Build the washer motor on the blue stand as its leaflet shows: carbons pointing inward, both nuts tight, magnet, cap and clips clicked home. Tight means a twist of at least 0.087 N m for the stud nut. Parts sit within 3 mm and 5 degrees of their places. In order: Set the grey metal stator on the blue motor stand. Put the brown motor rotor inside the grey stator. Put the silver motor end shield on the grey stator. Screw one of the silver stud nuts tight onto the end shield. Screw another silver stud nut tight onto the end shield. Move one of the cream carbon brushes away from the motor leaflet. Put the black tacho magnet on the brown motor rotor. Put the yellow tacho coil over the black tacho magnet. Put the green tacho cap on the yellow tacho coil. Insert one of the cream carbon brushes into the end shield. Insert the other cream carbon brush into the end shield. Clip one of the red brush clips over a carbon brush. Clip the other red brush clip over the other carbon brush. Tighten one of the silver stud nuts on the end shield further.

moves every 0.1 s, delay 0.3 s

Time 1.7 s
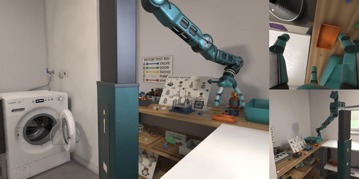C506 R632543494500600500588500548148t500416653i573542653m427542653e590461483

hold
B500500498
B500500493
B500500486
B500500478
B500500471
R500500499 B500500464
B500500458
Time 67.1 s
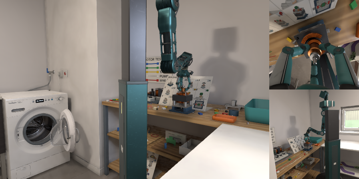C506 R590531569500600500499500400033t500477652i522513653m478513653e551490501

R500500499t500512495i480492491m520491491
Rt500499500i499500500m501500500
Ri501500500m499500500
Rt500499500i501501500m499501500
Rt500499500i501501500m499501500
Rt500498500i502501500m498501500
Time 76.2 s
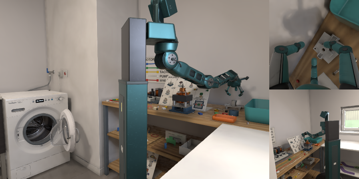C506 R704541593538581545448559438064t500460652i535520652m465520652e615515528

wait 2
R499497500
R499493499
R499491499
R499492500
R499495500
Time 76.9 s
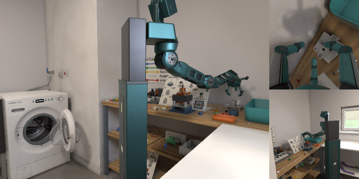C506 R704540593538581545448559438064t500460652i535520652m465520652e615515528

hold
R500500500
hold
hold
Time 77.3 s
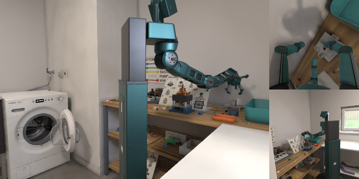C506 R704538593538581545448559438064t500460652i535520652m465520652e615515528

hold
R500502500e499505500
R500509500e499511500
R500517500e499519500
R500524500e499524500
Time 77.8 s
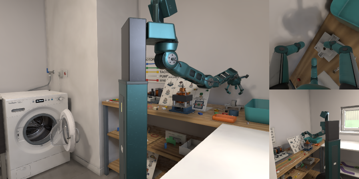C506 R704538593538581545448559438064t500460652i535520652m465520652e615515528

R500528500e499527500
R500528500e499526500
R500524500e499524500
R500517500e500520501
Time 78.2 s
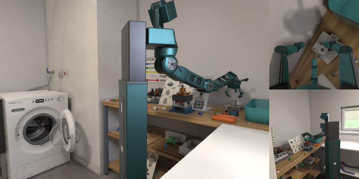C506 R704546593538581545448559438064t500460652i535520652m465520652e615521528

R500508500
hold
hold
hold
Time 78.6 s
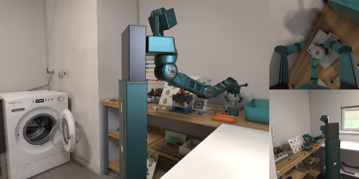C506 R704555593538581545448559438064t500460652i535520652m465520652e615531528

hold
Rt500502500i498499500m502499500
R500500500t500507500i493496500m507496500
Rt500512500i490494500m510494500
Rt500512500i490494500m510494500
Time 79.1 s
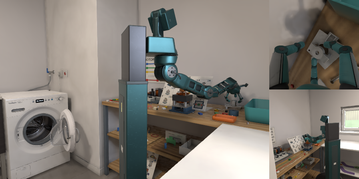C506 R704554593538581545448559438064t500460652i535520652m465520652e615532528

Rt500502499i497498499m503498499
Rt500509497i487493495m513493495
Rt500516493i477486488m524486488
Rt500525489i468482481m532481481
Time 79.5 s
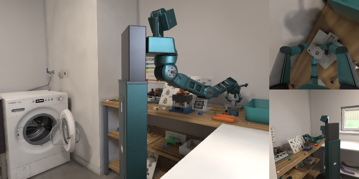C506 R704554593538581545448559438042t500472652i526515653m474515653e615532528

Rt500517491m531482481
Rt500507496i471483482m529483482
Rt500496502i474485485m526485485
Rt500493505i477486488m523487488
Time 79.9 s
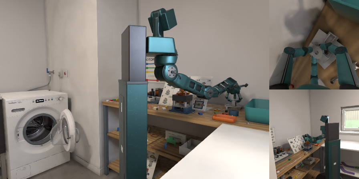C506 R704555593538581545447559438026t500491644i524514651m477513651e615532528

Rt500493504i479488489m521488489
Ri479488490
Ri480488490m520488490
hold
